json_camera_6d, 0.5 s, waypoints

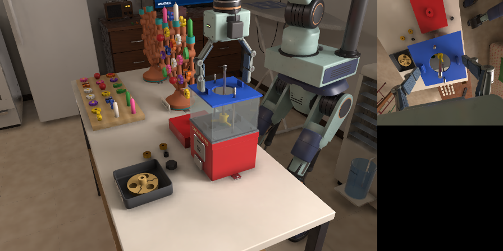R 94 -111 822, 2 87 50, 91 -22 34, 122. Base. Camera 578, -3 -86 -51
{"arm": {"position": [0.094, -0.111, 0.822], "rotation": [-0.405, -0.448, 0.797, 0.914, -0.222, 0.340], "gripper": 0.122}, "base": [0.000, 0.000, 0.000]}

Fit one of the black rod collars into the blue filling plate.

{"arm": {"position": [0.092, -0.155, 0.798], "rotation": [-0.405, -0.448, 0.797, 0.914, -0.221, 0.340], "gripper": 0.122}, "base": [0.000, 0.000, 0.000]}
